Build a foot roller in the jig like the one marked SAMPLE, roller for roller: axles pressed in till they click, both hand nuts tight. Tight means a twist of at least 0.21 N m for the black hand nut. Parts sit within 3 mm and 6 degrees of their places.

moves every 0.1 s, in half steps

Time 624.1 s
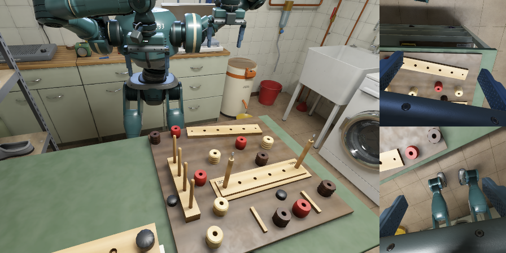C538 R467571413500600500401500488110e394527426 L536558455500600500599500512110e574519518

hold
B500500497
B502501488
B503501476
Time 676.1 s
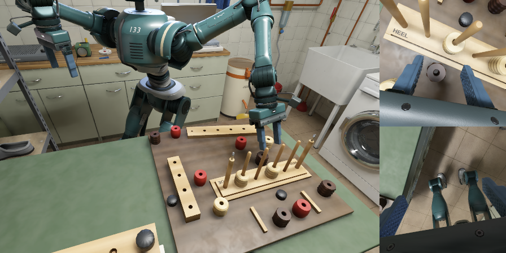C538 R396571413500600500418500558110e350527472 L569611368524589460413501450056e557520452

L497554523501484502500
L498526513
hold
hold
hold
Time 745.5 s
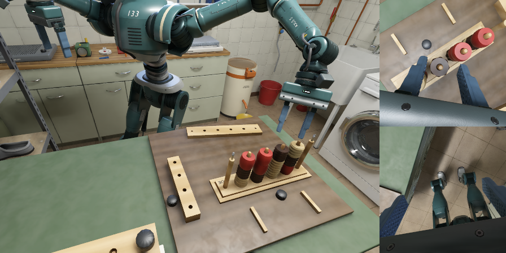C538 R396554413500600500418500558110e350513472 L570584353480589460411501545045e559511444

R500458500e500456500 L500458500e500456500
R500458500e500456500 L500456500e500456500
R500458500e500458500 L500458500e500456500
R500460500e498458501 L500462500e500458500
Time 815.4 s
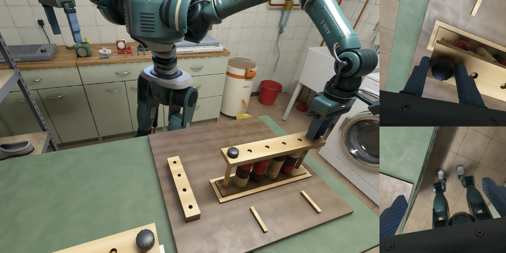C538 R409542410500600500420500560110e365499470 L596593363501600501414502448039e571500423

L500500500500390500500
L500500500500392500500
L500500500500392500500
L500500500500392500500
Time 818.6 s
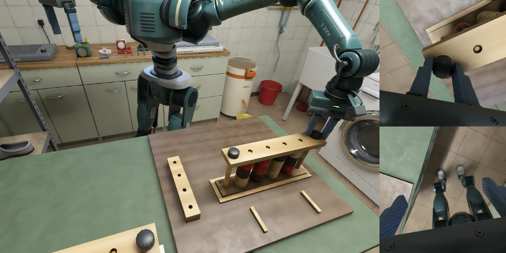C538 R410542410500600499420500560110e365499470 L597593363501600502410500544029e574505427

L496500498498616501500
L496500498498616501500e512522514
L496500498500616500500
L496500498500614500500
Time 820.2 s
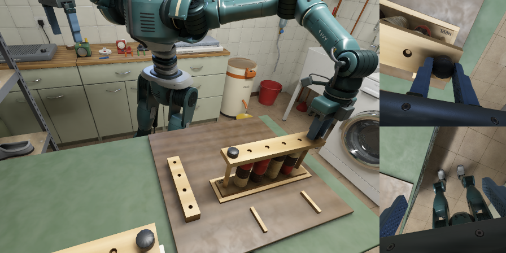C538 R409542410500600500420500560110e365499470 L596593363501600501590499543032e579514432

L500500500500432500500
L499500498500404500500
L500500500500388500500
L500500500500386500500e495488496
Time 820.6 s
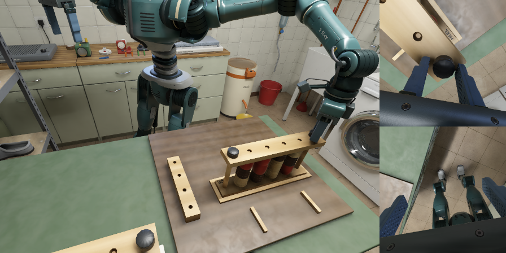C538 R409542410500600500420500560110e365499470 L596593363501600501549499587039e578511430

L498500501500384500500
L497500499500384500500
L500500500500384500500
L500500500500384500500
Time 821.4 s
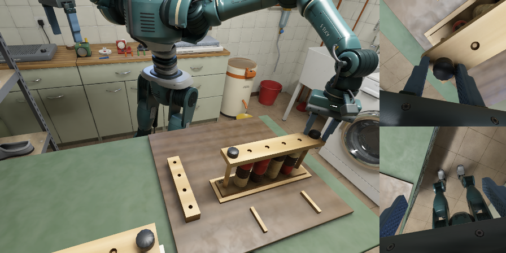C538 R409542410500600500420500560110e365499470 L596593363501600501409500541039e575505427

L500500500502384499500
L500500500500384500500
L500500500499386498500
L500500500499386498500e489484488
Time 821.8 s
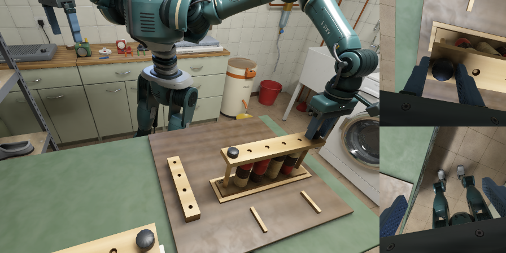C538 R409542410500600500420500560110e365499470 L596593363501600501408501461039e572501424

L500500500500384500500
L500500500500384500500
L500500500500384500500
L497500499500384500500
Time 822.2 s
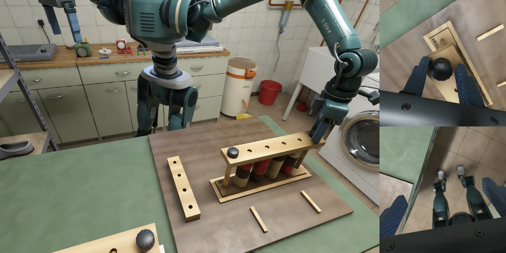C538 R409542410500600499420500560110e365499470 L596593363501600501466501406039e569498420

L500500500500386500500
L500500500500386500500
L500500500500386500500e481488479
L500500500500386500500
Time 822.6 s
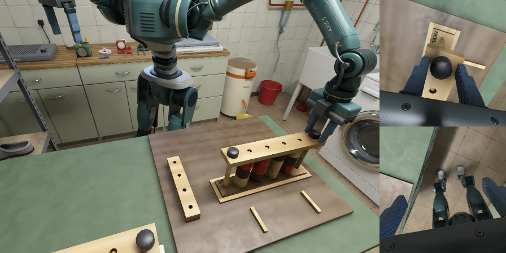C538 R409542410500600500420500560110e365499470 L596593363501600501546500411039e564494416

L500500500500386500500
L500500500500386500500
L500500500500398500500
L500500500500418500485
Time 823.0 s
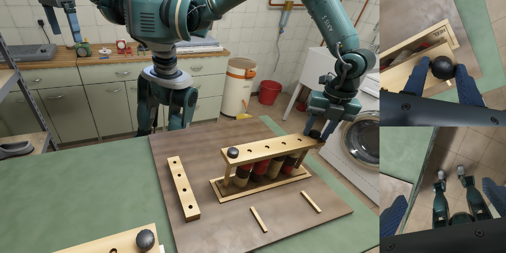C538 R409542410500600500420500560110e365499470 L596593363501600501596499471039e559492410

L500500500500464500500
L500502500500516500500e508504507
L502502499500566500500
L502502499500598500500
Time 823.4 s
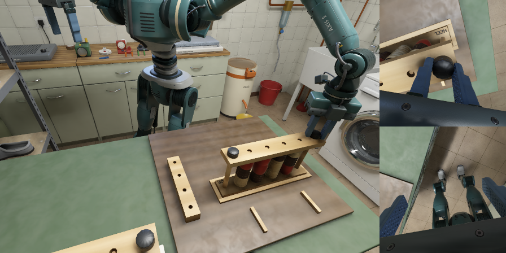C538 R409542410500600499420500560110e365499470 L596593363501600501595499468028e560493411

L502502499500612500495
L503502501500614500500
L503502501500614500500
L503502501500616500500
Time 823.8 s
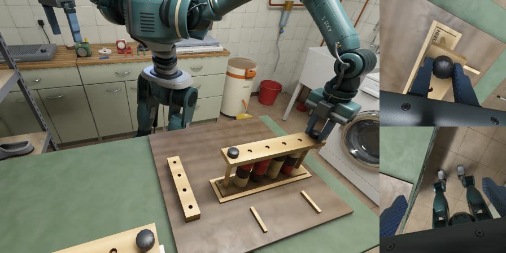C538 R409542410500600500420500560110e365499470 L596593363501600501542501409028e564495416

L503500501500616500500e526518529
L503500501500616500500
L502500499500616500500
L502500499498616501500
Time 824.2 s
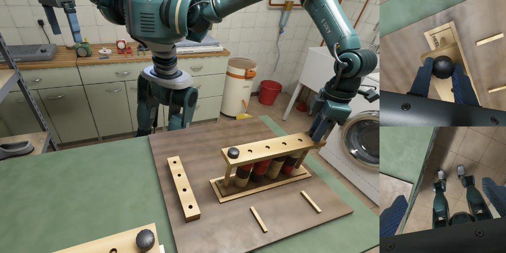C538 R409542410500600500420500560110e365499470 L596593363501600501462502408028e569498421

L502500499498616501500
L502500499498616501500
L502500499498614501500
L502500499500614500500
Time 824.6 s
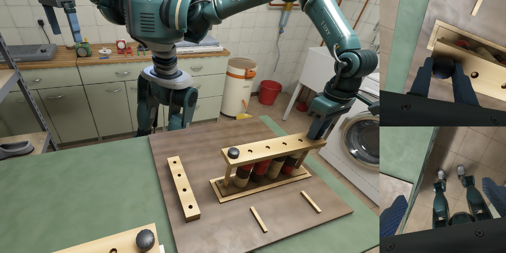C538 R409542410500600499420500560110e365499470 L596593363501600501406501466028e572502424

L500500500500614500500
L499500498500616500500
L499500498500614500500
L499500498500616500500e512522514
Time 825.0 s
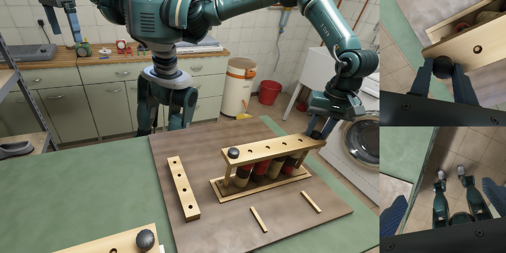C538 R410542410500600499420500560110e365499470 L596593363501600501411500545028e575505427

L497500499500616500500
L497500499498616501500
L497500499498616501500
L497500499500616500500
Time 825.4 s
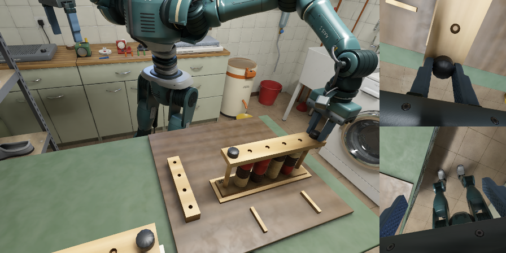C538 R409542410500600500420500560110e365499470 L597593363501600501473500596028e577509430

L496500498501614502500
L497500499501616502500
L497500499501616502500
L497500499501614502500e507518508
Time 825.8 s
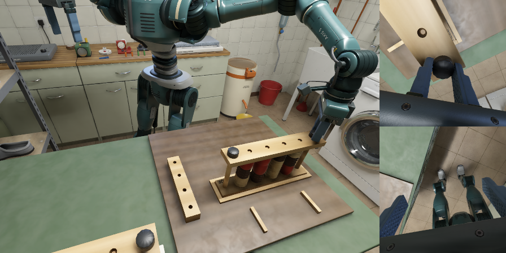C538 R409542410500600500420500560110e365499470 L596593363501600501552499586028e578512431

L498498501502604499500
L498498501502588499500
L498498501500552500500
hold
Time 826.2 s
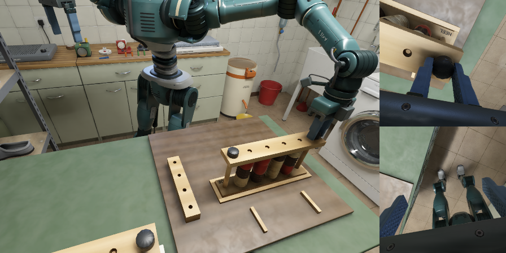C538 R409542410500600500420500560110e365499470 L596593363501600501591499541028e579514432

hold
hold
L500498500502486499511
L500498500502466499500
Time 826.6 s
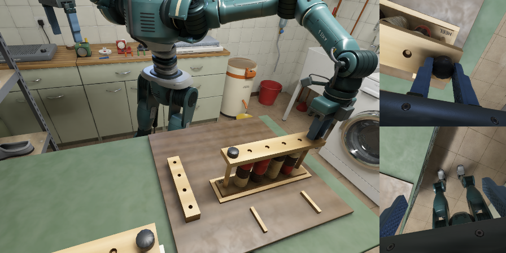C538 R409542410500600500420500560110e365499470 L596593363501600501590499543032e579514432

L500500500500432500500
L500500500500402500500e497494499
L501500502500388500500
L500500500500386500500
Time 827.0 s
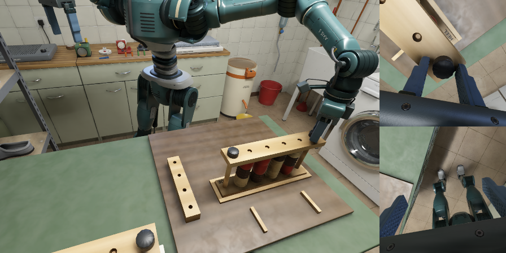C538 R409542410500600500420500560110e365499470 L596593363501600501549498587039e578512431

L500500500499384498500
L500500500499386498500
L500500500500386500500
L500500500500384500500e494488494
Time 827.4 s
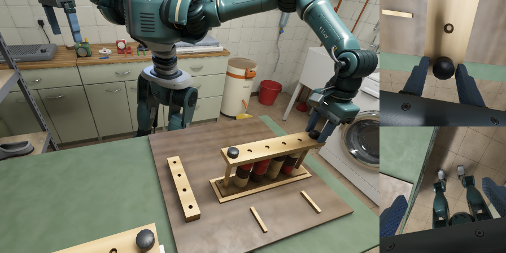C538 R409542410500600499420500560110e365499470 L596593363501600501469499595039e576508429

L499500498500386500500
L499500498500386500500
L500500500500386500500
L500500500499384498500
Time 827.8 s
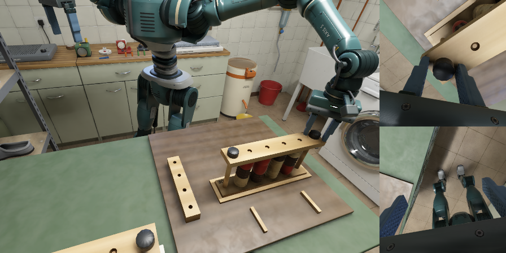C538 R409542410500600500420500560110e365499470 L596593363501600501409500541039e575506427

L501500502499386498500
L500500500500386500500e490486490
L500500500500384500500
L499500498500384500500
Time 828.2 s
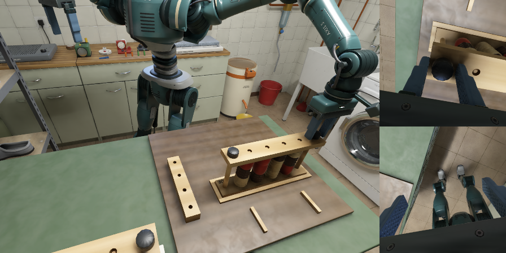C538 R409542410500600500420500560110e365499470 L596593363501600501408501461039e572502424

L500500500500384500500
L500500500500386500500
L500500500500384500500e484484484
L500500500500386500500
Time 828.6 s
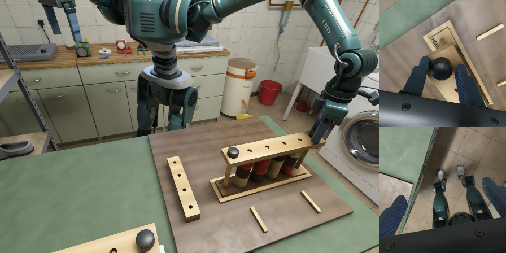C538 R409542410500600499420500560110e365499470 L596593363501600501466501406039e569498421

L500500500502386499500
L500500500502386499500
L500500500500384500500e482486480
L500500500499384498500
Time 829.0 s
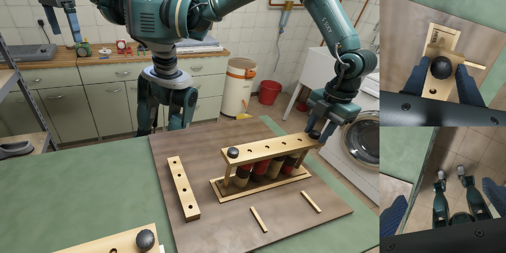C538 R409542410500600499420500560110e365499470 L596593363501600501546500411039e565495416

L500500500500386500500
L500500500500388500500
L500500500500398500500
L498500501500418500484
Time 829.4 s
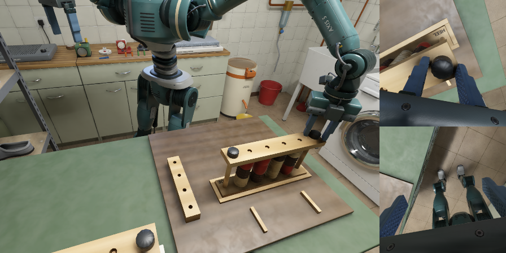C538 R409542410500600500420500560110e365499470 L596593363501600501596499470039e560493411

L500500500500464500500
L500500500500516500500
L500502500500566500500e521508520
L500502500500598500500
